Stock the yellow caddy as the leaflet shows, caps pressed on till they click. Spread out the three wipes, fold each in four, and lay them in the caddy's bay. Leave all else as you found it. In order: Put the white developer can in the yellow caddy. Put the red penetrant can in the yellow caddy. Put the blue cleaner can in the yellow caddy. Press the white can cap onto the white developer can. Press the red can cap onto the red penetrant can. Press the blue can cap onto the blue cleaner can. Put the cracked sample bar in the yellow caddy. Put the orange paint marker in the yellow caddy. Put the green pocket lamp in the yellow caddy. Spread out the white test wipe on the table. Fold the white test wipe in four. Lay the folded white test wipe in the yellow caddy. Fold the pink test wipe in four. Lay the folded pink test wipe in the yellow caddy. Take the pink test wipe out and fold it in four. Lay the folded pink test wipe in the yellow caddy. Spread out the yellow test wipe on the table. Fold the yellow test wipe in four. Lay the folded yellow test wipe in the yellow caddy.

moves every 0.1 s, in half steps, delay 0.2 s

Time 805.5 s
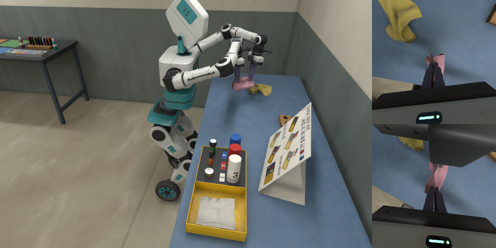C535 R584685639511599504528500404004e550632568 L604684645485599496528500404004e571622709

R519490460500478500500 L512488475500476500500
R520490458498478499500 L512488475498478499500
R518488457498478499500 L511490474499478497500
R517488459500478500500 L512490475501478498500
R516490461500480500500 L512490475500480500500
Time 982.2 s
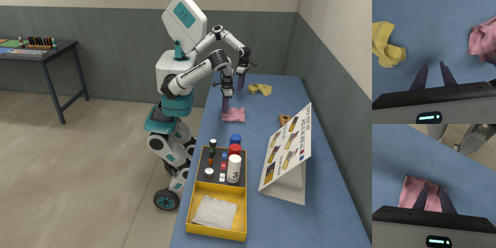C535 R560721604500600500494500600039e538612546 L593706654500600500450500413040e556625718

hold
hold
hold
R500500500500500500480
hold
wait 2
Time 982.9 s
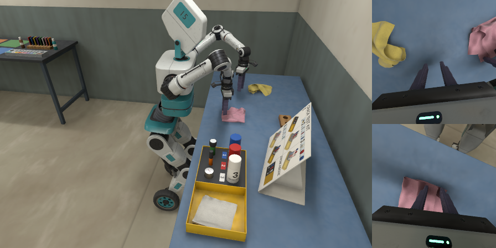C535 R560722604500600500496500600031e538612546 L593706654500600500450500413040e556625718

R500502500500500500490
R500502500500500500490
R500500500500500500495
hold
hold
hold
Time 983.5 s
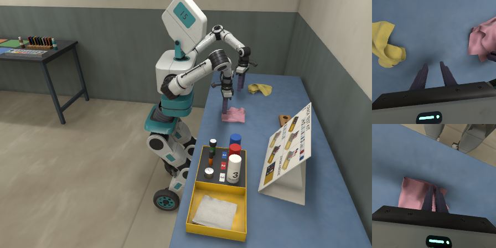C535 R560722604499600500496500600008e539612546 L593706654500600500450500413040e556625718

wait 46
R500498500
R500494500500498500500
R501486498
R500482496500496500500
R500480493500494500500
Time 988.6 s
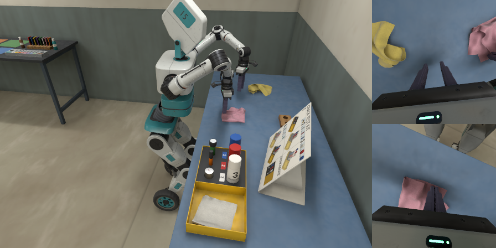C535 R560721604500600500496500600002e538611546 L593706654500600500450500413040e556625718

R500478493500492500500
R500472488500490500500
R501470482500488500500
R502468480500486500500
R502468480500484500500
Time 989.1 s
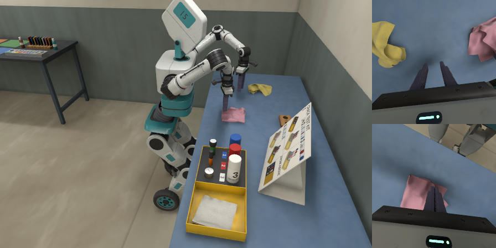C535 R560715602500600500488500599002e535609540 L593706654500600500450500413040e556625718

R503470483499484502500
R502474485499488502500
R503484488500492500500
R502492492498494499500
R501496498
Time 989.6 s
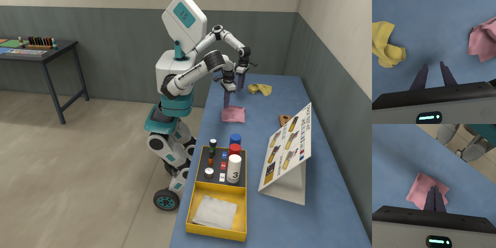C535 R561707597499600500476500597002e531609534 L593706654500600500450500413040e556625718

R500498500500500500500
hold
hold
hold
R501500498501496498500 L499500497
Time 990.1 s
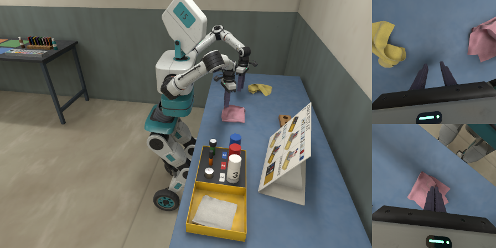C535 R561706596500600500474500597002e531609534 L593706654500600500450500413040e556625718

R504500493504490498500 L498502492
R507498488507482495500 L495502485
R509498484510478494500 L493502480
R508496482513474494500 L491504476
R509496480513472494500 L491504476
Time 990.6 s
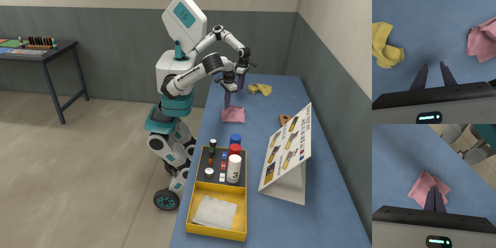C535 R562706594503600505463496593002e529611528 L592706651500600500450500413040e557625716

R510498478514470492500e478522450 L491504476
R509498480514470492500e476524449 L492504474
R509496480512470491500 L492504474
R509496480511472493500 L494504475
R509496480513472494500 L494504475
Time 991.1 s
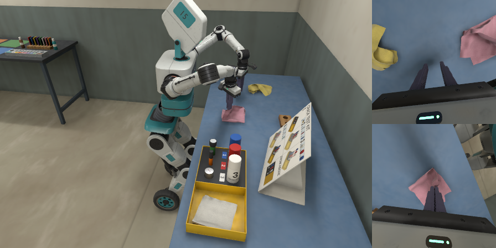C535 R565705588507598519438489577002e523618513 L589708644500600500450500413040e559624711

R509496480513472494500 L492504474
R507496481511474493500 L490504473
R506496485510478494500 L488506470
R503498490506486497500 L483510465e506494469
R503500495503492499500 L481514461e507494465
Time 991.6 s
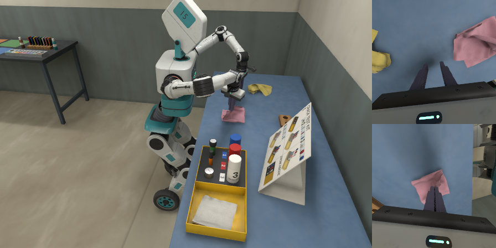C535 R567704583506595532420486558002e518627503 L587709637500600500450500413040e561624705

R501500498 L479514457
L476514454
L477516452
L476516454
L479514457
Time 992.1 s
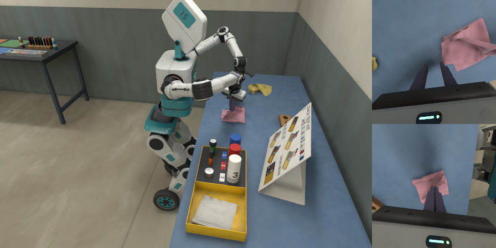C535 R567704582505594533418485555002e517629502 L581713625500600501450500413040e564623694

L482510464
L488508477
L494504487
hold
hold
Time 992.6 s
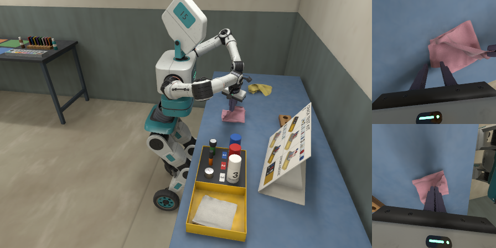C535 R567704582505594533418485555002e517628502 L577716617500600500450500413040e565624687

hold
L500504500
L500508500500500500497
L498512499
L498516499
L498518499
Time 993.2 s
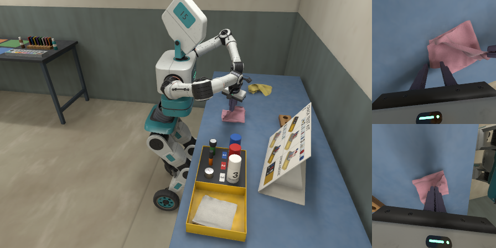C535 R567704582505594533418485555002e517628502 L576717616500600500450500413040e566624686

L498520499
L498518499
L501514498
L501510498
L500506500
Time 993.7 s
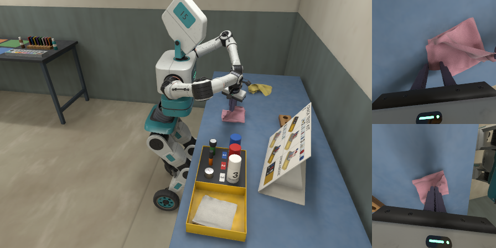C535 R567704582505594533418485555002e517628502 L576722616500600500450500413037e567627685

hold
L500500500500500500497
hold
L500500500
L500500500500500500508
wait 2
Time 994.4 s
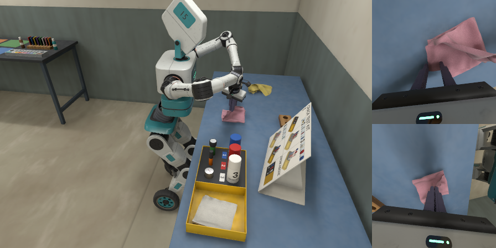C535 R567704582505594533418485555002e517628502 L576723616500600500450500413034e567627685

L500500500500500500490
L500500500500500500490
L500500500500500500490
L500500500500500500490
L500500500500500500492
L500500500500500500490
L500500500500500500490
hold
